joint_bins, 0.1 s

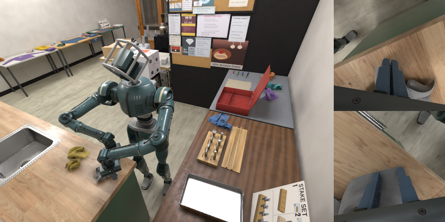R joints 79 30 -108 118 70 -75 51, 328 -79 74, 0 -1 -100, -67 75 0, 28. L joints 84 15 -99 83 85 -78 -67, 475 23 120, 0 -1 -100, 69 -72 1, 2. Torso joints 503. Base. Camera 844 552 1005, -74 -30 -61, -33 94 -7

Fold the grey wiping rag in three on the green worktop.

128 128 128 128 128 128 128 64 128 128 128 128 128 128 128 0 128 128 128 128
